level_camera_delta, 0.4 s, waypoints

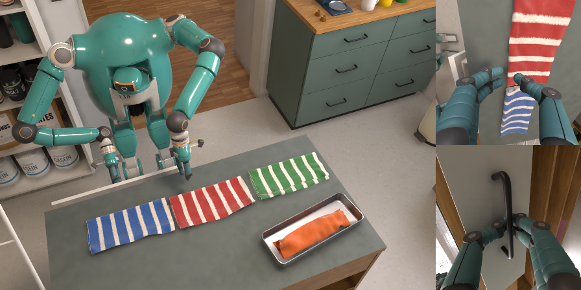R -426 1333 925, 29 54 -79, -19 84 51, 0, tips 0 -4 142, 12 1 144, -12 0 144. L -125 1136 848, 7 99 -16, 38 -17 -91, 17, tips 0 18 145, 12 -16 147, -12 -16 147. Base. Camera 2101, -1 76 66, 100 1 0

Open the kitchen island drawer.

R497500510500500500500t500518489i500488494m500485492 L499500500500500500499t500500500i500500500m500499500 B501500500
